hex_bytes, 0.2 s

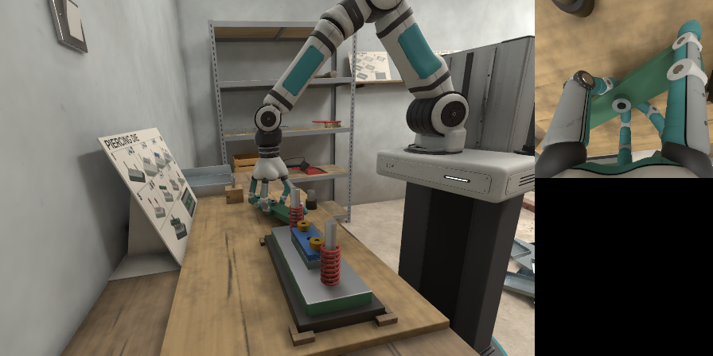R 1 265 671, 1 100 0, -83 1 -56, 43, tips 0 -30 146, 102 -33 139, 14 25 145, -14 25 145, -104 -33 137. Base. Camera 1112, -1 26 97, 100 6 0

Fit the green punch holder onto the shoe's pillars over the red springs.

8168035D17EE7F4877D1C8008008007F380480A80D7F67FD7F17F47FE81180380D800800800
